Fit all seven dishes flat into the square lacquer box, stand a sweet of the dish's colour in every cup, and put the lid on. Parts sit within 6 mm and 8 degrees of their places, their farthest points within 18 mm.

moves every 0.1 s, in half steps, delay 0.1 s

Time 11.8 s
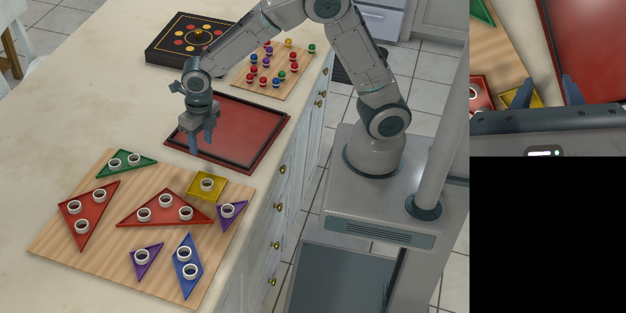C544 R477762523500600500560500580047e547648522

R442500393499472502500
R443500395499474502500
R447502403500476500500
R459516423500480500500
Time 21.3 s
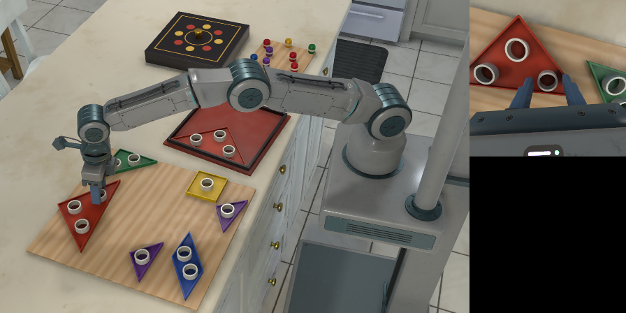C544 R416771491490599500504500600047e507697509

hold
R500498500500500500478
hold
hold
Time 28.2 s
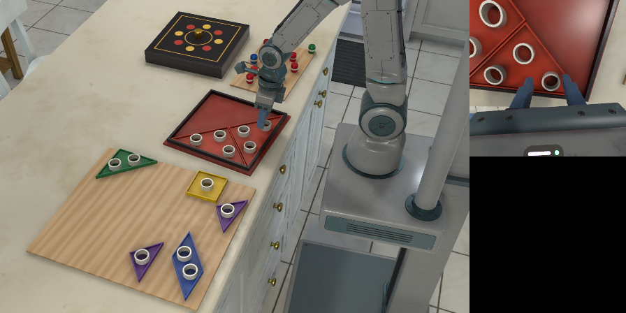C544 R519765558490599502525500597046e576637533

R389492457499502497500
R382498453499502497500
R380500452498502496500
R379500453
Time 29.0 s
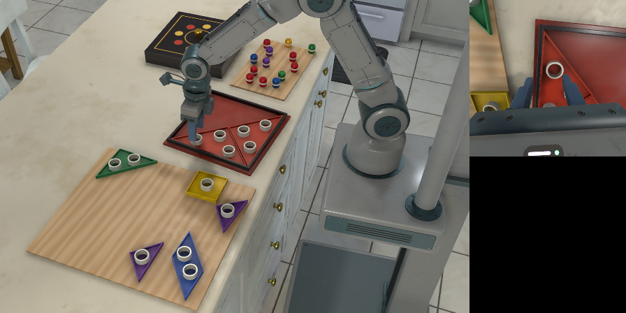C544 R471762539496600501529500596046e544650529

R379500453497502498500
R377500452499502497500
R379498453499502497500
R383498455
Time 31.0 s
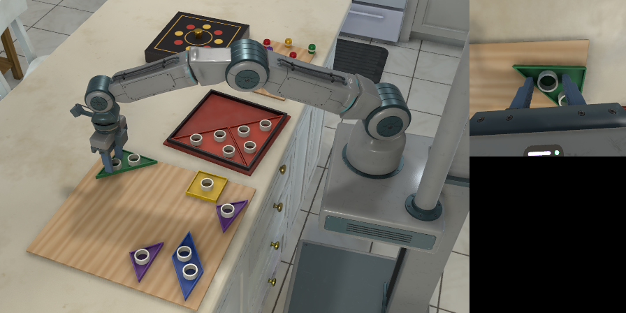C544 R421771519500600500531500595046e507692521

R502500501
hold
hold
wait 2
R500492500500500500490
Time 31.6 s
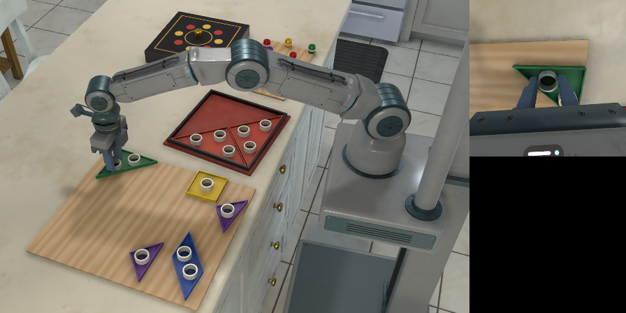C544 R421771519500600500531500595033e508692521

R502480501
R508458507
R519444520
R541450542500502500500
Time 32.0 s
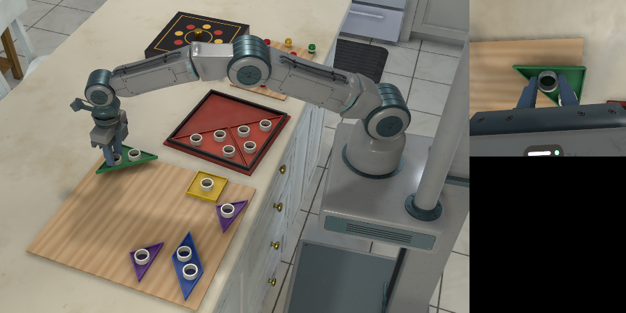C544 R423764520499600500531500595033e510687522

R561468563
R576486581
R585496588499502497500
R589500593
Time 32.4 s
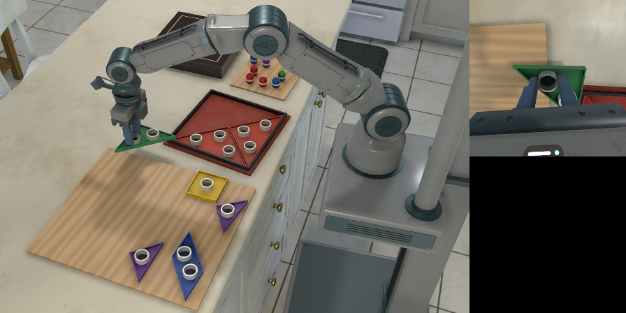C544 R438760537500600500532500595033e521670529

R589500593501502498500
R589500593
R590498591500502500500
R590498591500504500500
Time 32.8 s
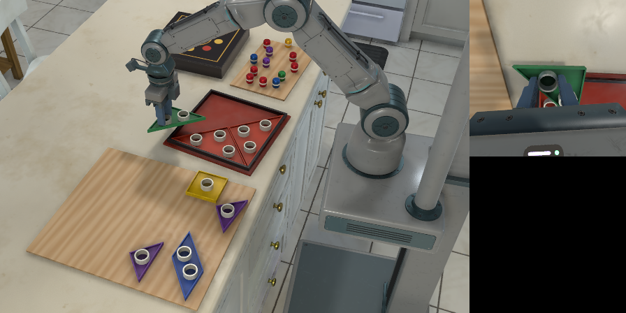C544 R457760557500600500533501594033e533658537

R589500590
R585500588501502498500
R580502585
R563512566
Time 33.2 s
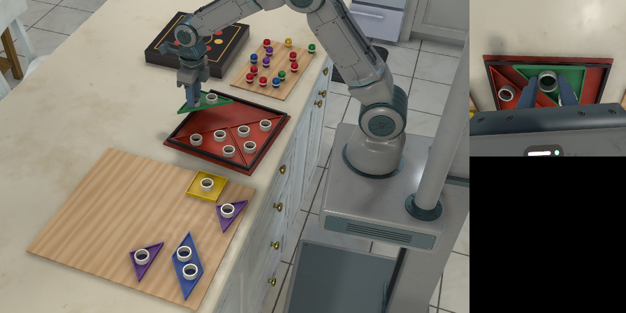C544 R476760576500600500535500594033e543652544

R543522546500502500500
R521524524
R508518509
R502508501
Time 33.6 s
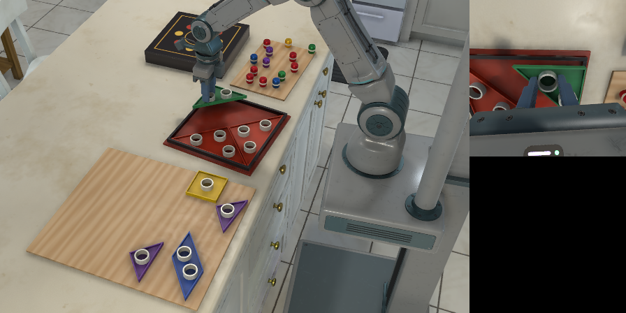C544 R482764582500600499536501593033e544652547

hold
hold
hold
R498506499
R498512499
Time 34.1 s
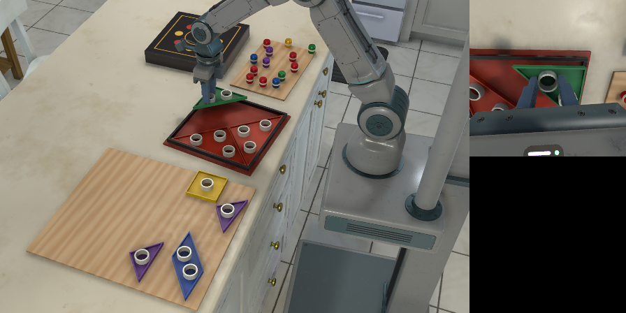C544 R482765582500600500536500593033e544652547

R498514499
R500514500
R500514500
R500514500
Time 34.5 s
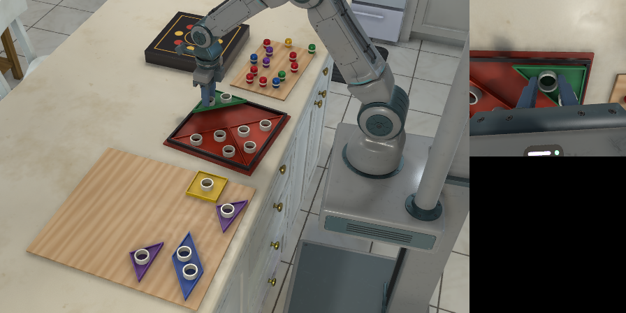C544 R482768582500600500536500593033e542654548

R501512503
R500510504
R500506504
R498504503
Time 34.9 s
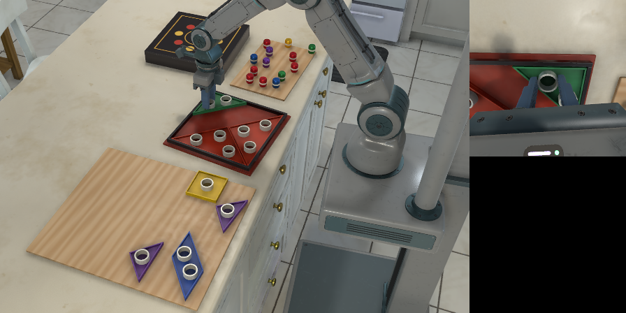C544 R482771583500600499536501593033e541655549

hold
hold
hold
R502500501500500500510
R502500501500500500509
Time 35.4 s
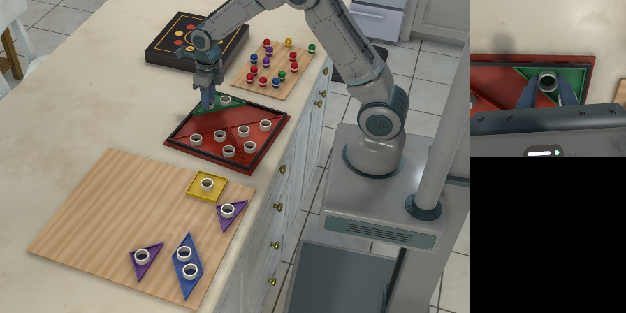C544 R481771583500600500536501593033e541655549

R500500500
hold
R500494500
R501486498
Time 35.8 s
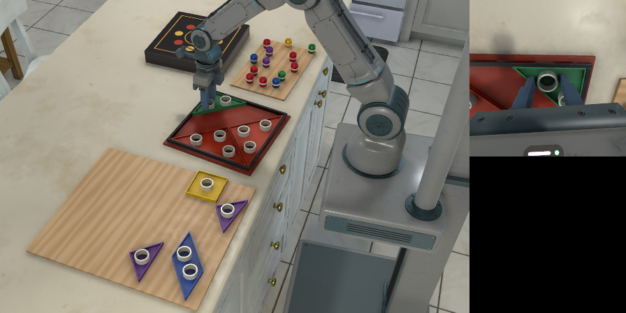C544 R481771583500600500536501593042e541655549

R499470486500500500505
R498454464
R496454435500498500500
R494472402
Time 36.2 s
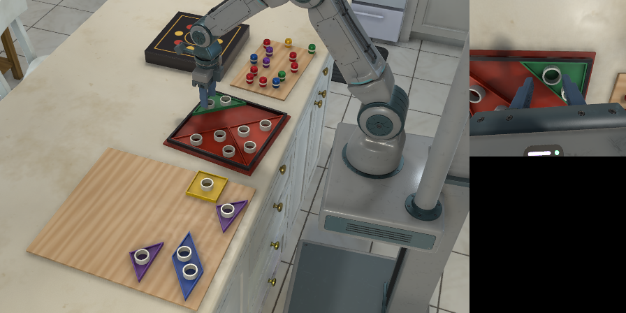C544 R481763578500600500535500594047e545651544

R491490379500498500500
R491498372500496500500
R492498370
R492500370498498499500
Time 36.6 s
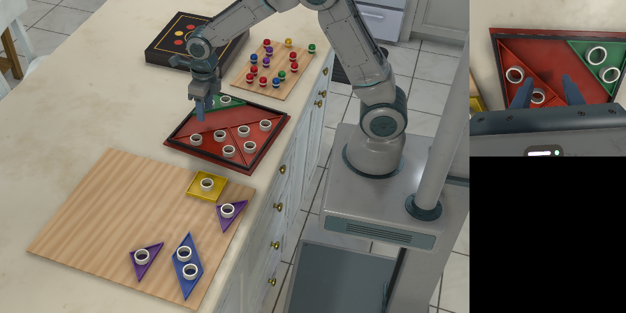C544 R480761556500600500534500594047e548648536

R490500369498498499500
R490500369
R490500369500496500500
R492500370
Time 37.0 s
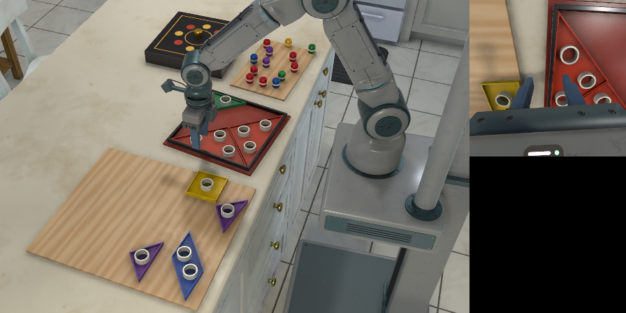C544 R478761528500600500532500595047e548648526

R492500370
R492500370498498499500e491514444
R491500372498496499500
R490500369
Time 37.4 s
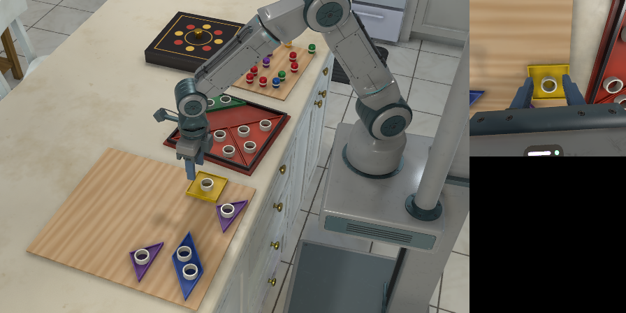C544 R476761500500600500530500595047e546650515

R489498371499498502500
R492498370499496502500
R492500373
R490502377500498500500
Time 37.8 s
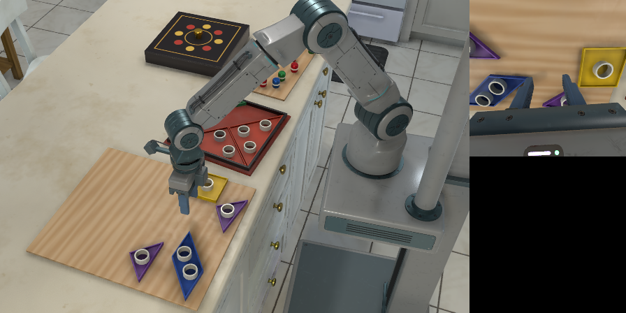C544 R474761468500600500528500596047e542657499

R492508394500498500500
R495520421
R497526452
R496522479
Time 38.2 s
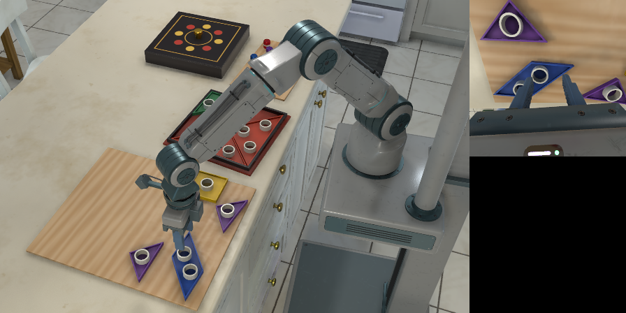C544 R472764447500600501527499596047e538664490

R499512495
hold
R501502503
hold
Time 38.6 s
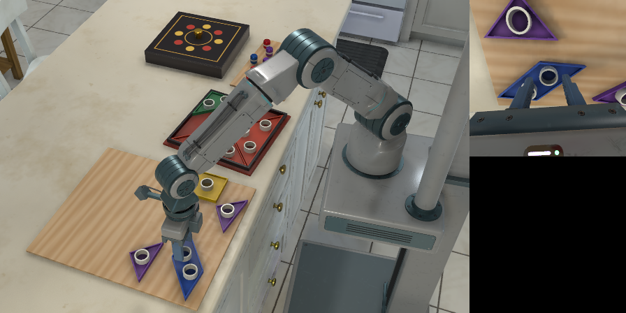C544 R472766446500600500527500596047e537665489

R500500500
R500506500
R501516503
R501522503
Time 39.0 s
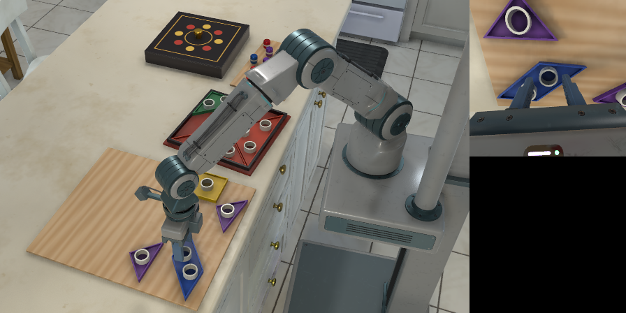C544 R472768446500600500527500596047e537665489

R499520502
R500514500
hold
hold
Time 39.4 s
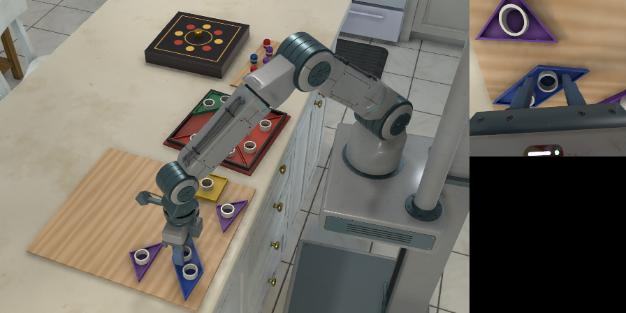C544 R472771446500600500527500596047e536667488

R500500500500500500479
hold
hold
hold
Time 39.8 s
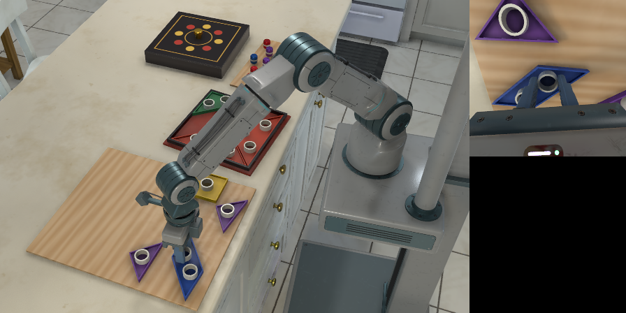C544 R472771446500600500527500596032e536667488

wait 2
R500490500500500500490
R501478503
R501458510
R502446524500504500500
R503454555500510500500
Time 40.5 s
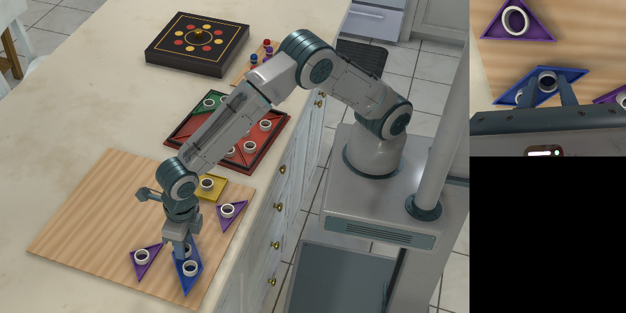C544 R472765448500600500527500596032e539663491

R504474585500516500500
R504488606498520499500
R503496615498522499500
R505500620500522500500
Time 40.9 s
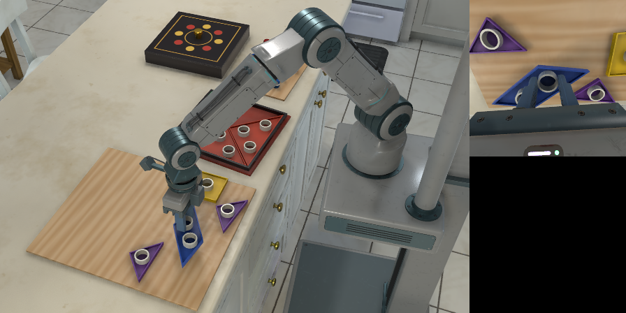C544 R473760463500600500537500593032e542657498

R504500622500522500500
R505500620501524498500
R505500620501524498500
R505500620502522501500
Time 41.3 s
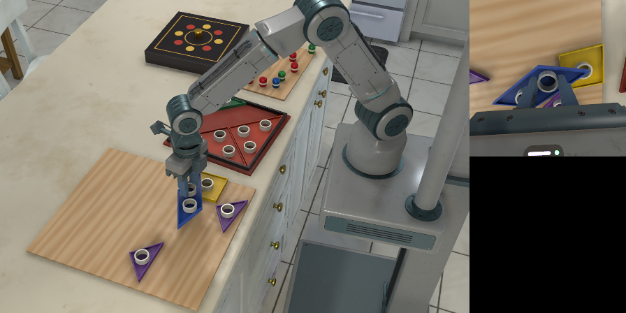C544 R473760489500600499552501585032e545652509

R505500620502522501500
R505498620500524500500
R505500620500524500500
R504500622500522500500
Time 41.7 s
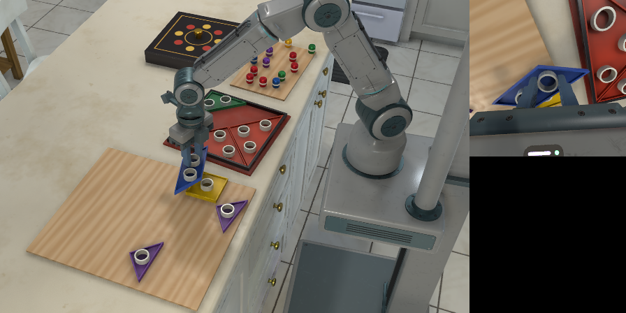C544 R474760518500600500568501573032e547649520

R504498622500522500500
R505500620500522500500
R505500620500522500500
R504500618501522498500
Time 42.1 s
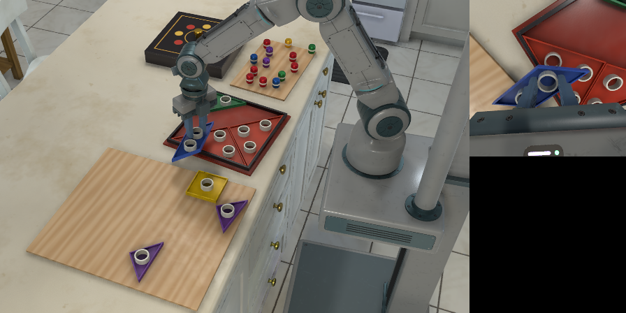C544 R475760545500600499579501561032e545649529

R503502610501522498500
R503512587502518501500
R503522559502512501500
R501524531
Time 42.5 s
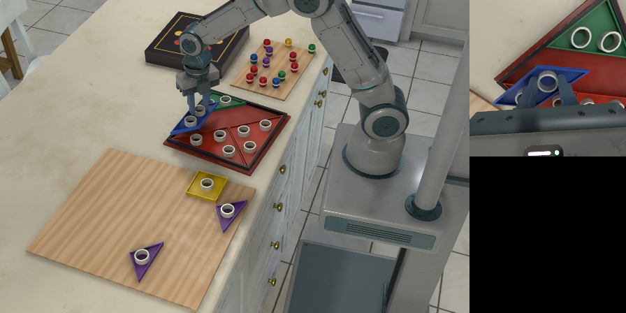C544 R476762566500600500587500549032e541652536

R498518511
hold
R501502498
hold
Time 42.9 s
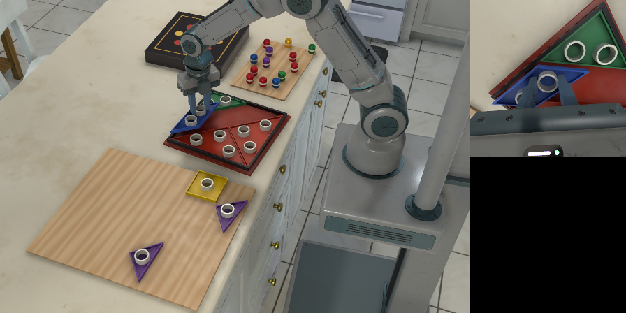C544 R476765568500600500588500548032e540653537

hold
R500504500
R500510500
R500514500
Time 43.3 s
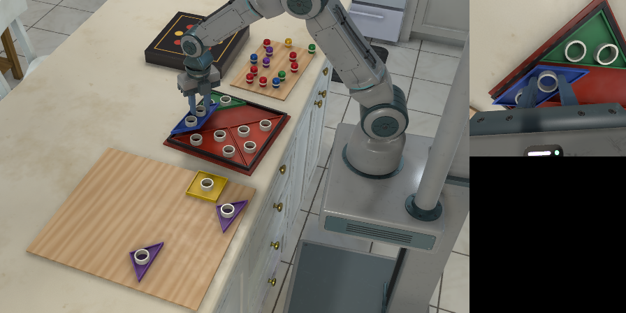C544 R476766568500600500588500548032e539654537

R500514500
R500514500
R500514500
R500512500
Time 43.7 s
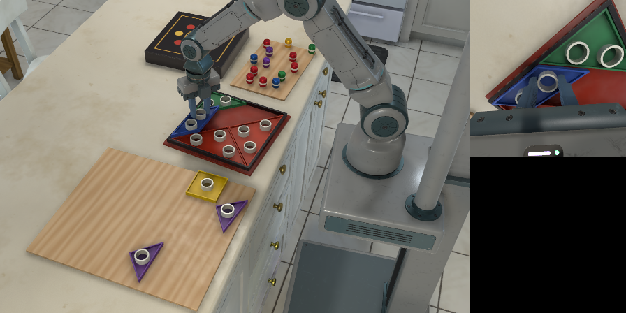C544 R476769568500600500588500548032e538655537

R500510500
R500508500
hold
hold
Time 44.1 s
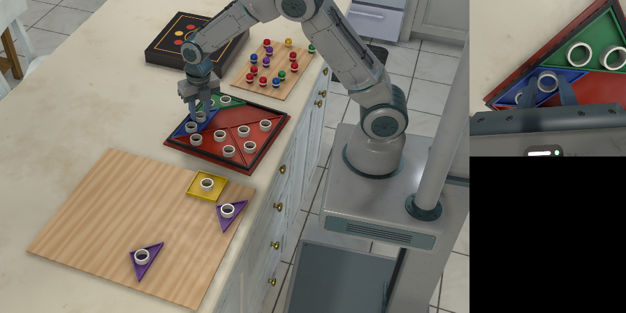C544 R476771568500600500588500548032e537656537

R499500502
hold
R500500500
R500500500499502502510
hold
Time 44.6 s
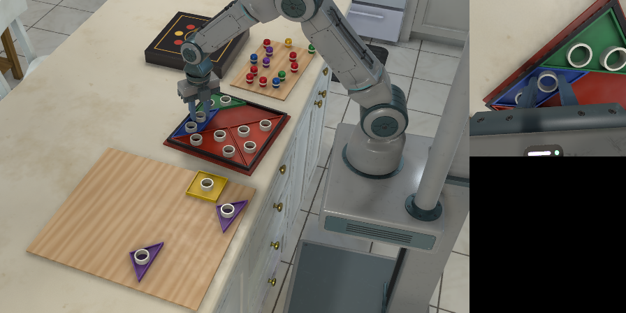C544 R476771569500600500588500548032e537656537

R500500500500500500500
hold
R500498500
R501490498
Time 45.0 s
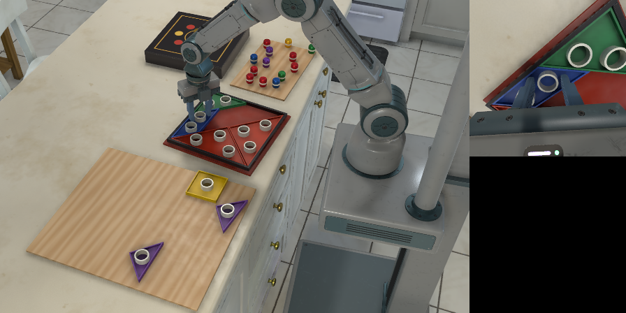C544 R476771568500600500588500548042e537656538

R501480494500500500504
R507462476
R513452454
R519462423500502500500
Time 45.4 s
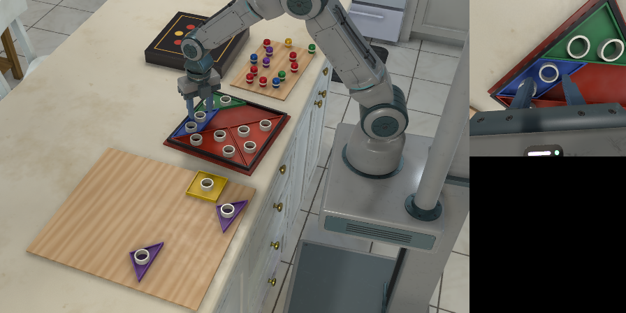C544 R476765565500600500588500548046e540653536

R523482396
R527494382500502500500
R529498378500502500500
R529500378498502499500
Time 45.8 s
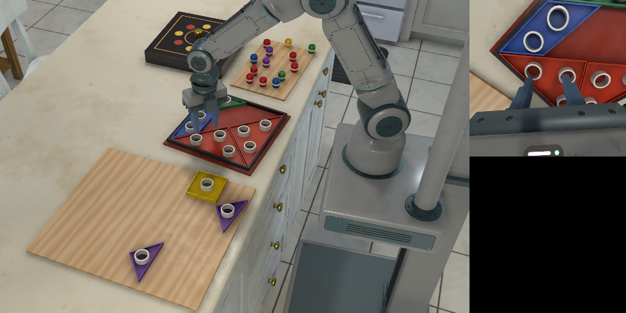C544 R483761539499600501589500546046e550646525

R527502377498502499500
R527500377
R529500378500502500500
R529500378
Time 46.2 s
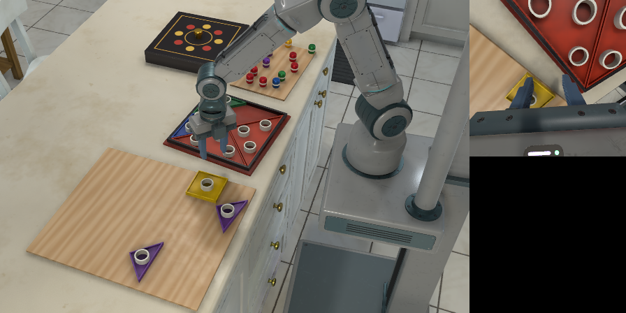C544 R489761513499600501589500545046e556644516

R527500377498502499500
R528500380498502499500
R525504388498502499500
R520514413
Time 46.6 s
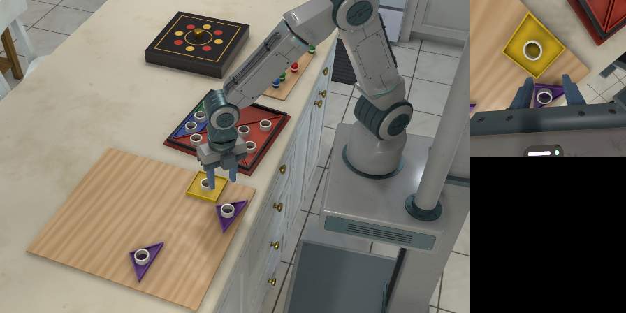C544 R495762487500600500590500544046e559645508

R513524441
R506524469e490510473
R503518488
R501510498500502500500
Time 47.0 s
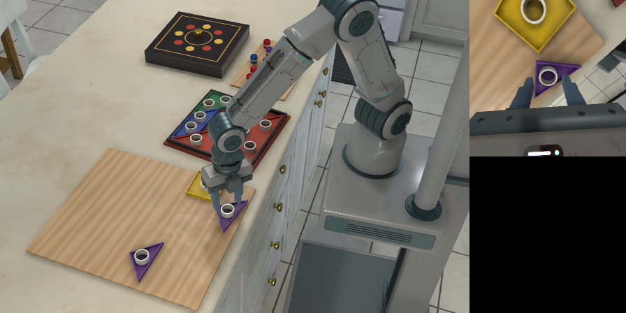C544 R497766479500600500590500544046e557647502

hold
hold
hold
R501508503
R501518503
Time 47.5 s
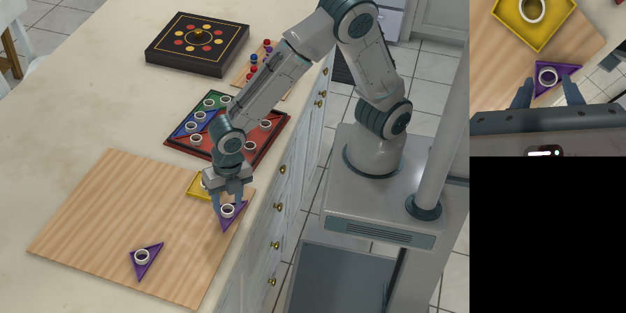C544 R497768479500600500590500543046e556647502

R500520500
R500514500
hold
R500502500
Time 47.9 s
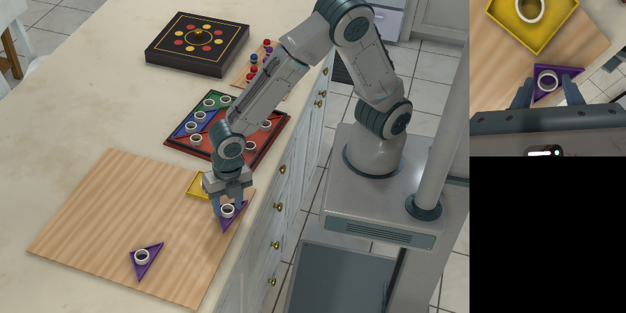C544 R497771479500600500590500543046e555648501

R500500500500500500479
hold
hold
R500500500
hold
R500500500500500500490
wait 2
R500490500
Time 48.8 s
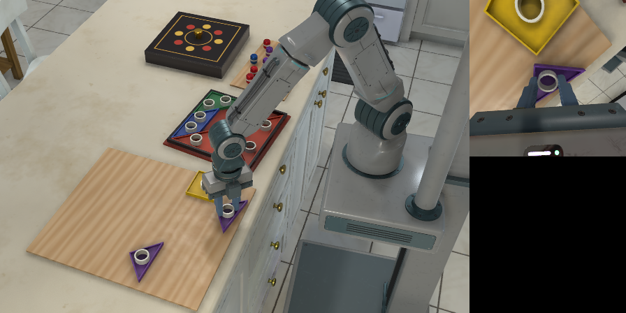C544 R497771479500600500590500543032e555648501

R501478503500498500500
R501460505500494500500
R500448512500488500500
R497456526500472500500
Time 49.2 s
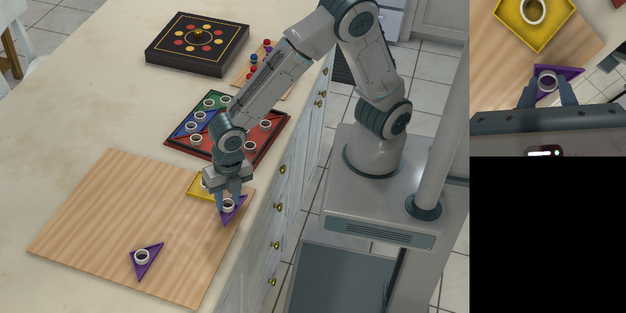C544 R497763480500600500588500547032e559645504

R495474541500456500500
R495490553500446500500
R496498555500440500500
R495500557502438501500
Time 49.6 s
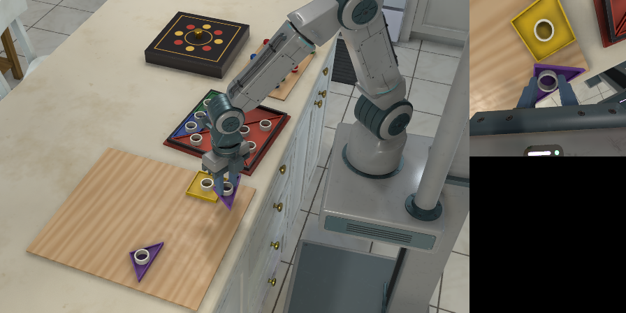C544 R496760490500600500565500576032e560643511

R494500559502436501500
R496500560502436501500
R496500560500436500500
R494500559500436500500
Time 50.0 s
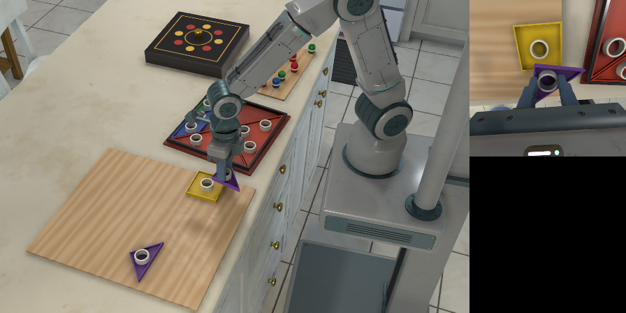C544 R494760503500600500522500598032e560643518

R494500559502436501500
R497500558502436501500
R497498558502436501500
R494498559502436501500
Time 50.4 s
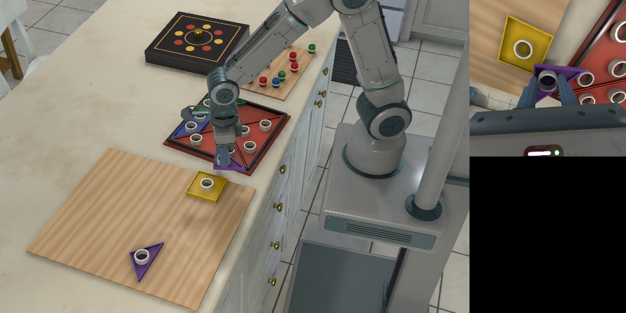C544 R493760515500600500475500597032e560642523

R494500559501436498500
R494500559501436498500
R494500559502436501500
R497500558502434501500
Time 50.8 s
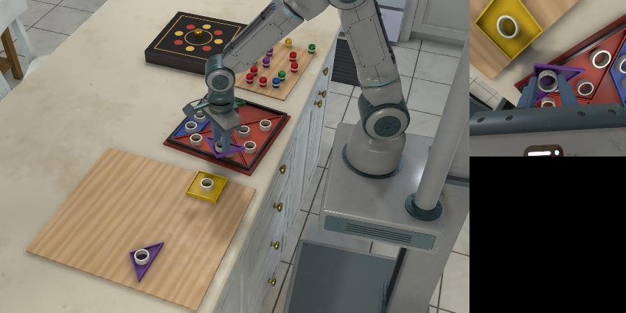C544 R492760527500600500438500578032e559642528

R497500558500434500500
R494500559500436500500
R494500559502436501500
R495500557502436501500
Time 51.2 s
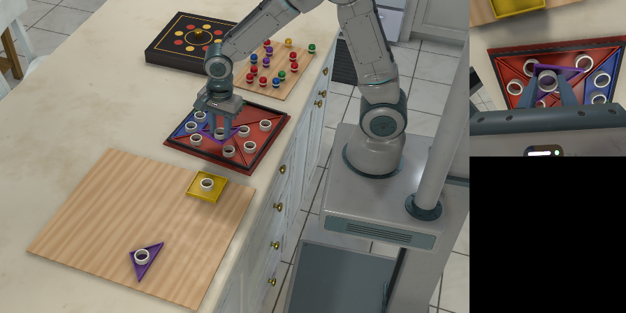C544 R491760541500600500406500535032e558643535

R495500557502436501500
R496500560501436498500
R496498560501436498500
R495500557500438500500
